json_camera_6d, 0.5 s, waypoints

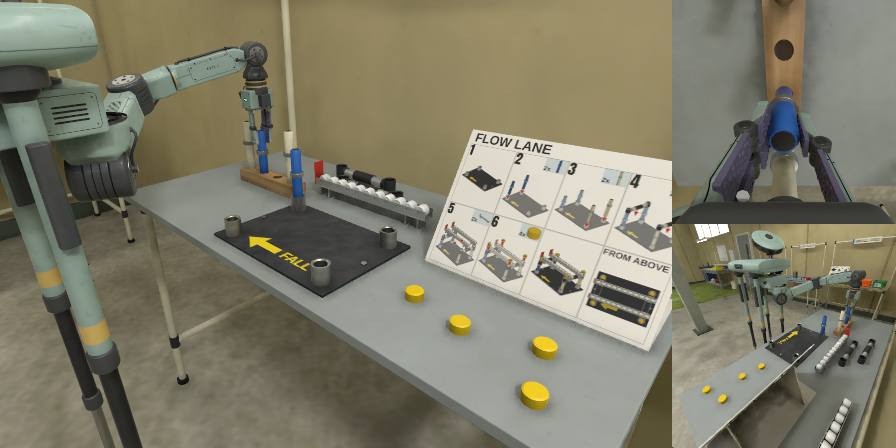R -235 -272 1394, 2 91 42, -72 31 -62, 27. Base. Camera 485, -2 -91 -42
{"arm": {"position": [-0.235, -0.272, 1.394], "rotation": [0.695, 0.288, -0.659, -0.719, 0.306, -0.624], "gripper": 0.027}, "base": [0.000, 0.000, 0.000]}

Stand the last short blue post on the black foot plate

{"arm": {"position": [-0.236, -0.279, 1.391], "rotation": [0.695, 0.287, -0.659, -0.719, 0.306, -0.625], "gripper": 0.001}, "base": [0.000, 0.000, 0.000]}
